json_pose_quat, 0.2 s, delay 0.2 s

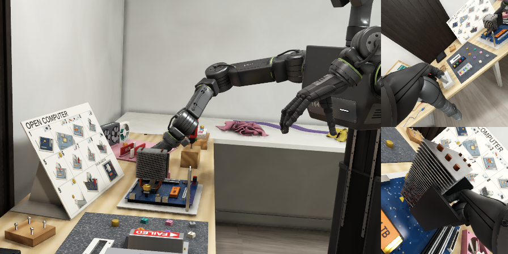R 551 -334 63, 1 0 -100, 94 -33 1, 0, tips 1 31 105, 24 50 105, 6 37 57, -9 34 51, -18 34 46. L 494 294 351, 0 0 -100, -87 50 0, 81, tips 13 10 103, 18 -89 104, 3 -90 105, -11 -90 102, -24 -88 86. Base. Camera 1113 924 513, -47 -86 -20, -88 47 6
{"right": {"position": [0.551, -0.334, 0.063], "rotation": [0.004, 0.815, 0.580, 0.001], "gripper": 0.000, "thumb": [0.001, 0.031, 0.105], "index": [0.024, 0.050, 0.105], "middle": [0.006, 0.037, 0.057], "ring": [-0.009, 0.034, 0.051], "little": [-0.018, 0.034, 0.046]}, "left": {"position": [0.494, 0.294, 0.351], "rotation": [0.000, -0.500, 0.866, -0.002], "gripper": 0.081, "thumb": [0.013, 0.010, 0.103], "index": [0.018, -0.089, 0.104], "middle": [0.003, -0.090, 0.105], "ring": [-0.011, -0.090, 0.102], "little": [-0.024, -0.088, 0.086]}, "base": [0.000, 0.000, 0.000]}

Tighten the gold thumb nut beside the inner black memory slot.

{"right": {"position": [0.552, -0.334, 0.063], "thumb": [0.015, 0.041, 0.103], "index": [0.018, 0.039, 0.101], "middle": [0.006, 0.037, 0.058]}}
